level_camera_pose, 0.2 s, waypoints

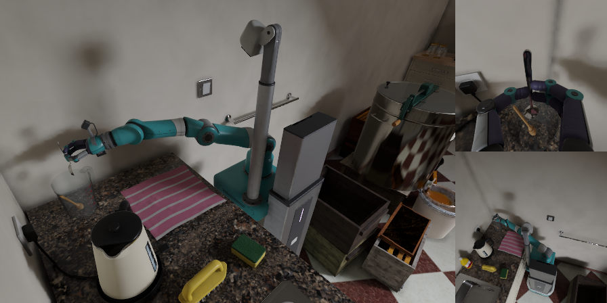R -508 500 688, -89 19 -41, -42 0 91, 1, tips 0 -9 108, 10 6 110, -10 7 109. Camera 744, 2 56 83, 100 -4 0
R373625422411519459458500591001t500500500i500500500m500500500

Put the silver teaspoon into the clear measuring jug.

R373630422411522459458500591000t500504498i500495497m500495497
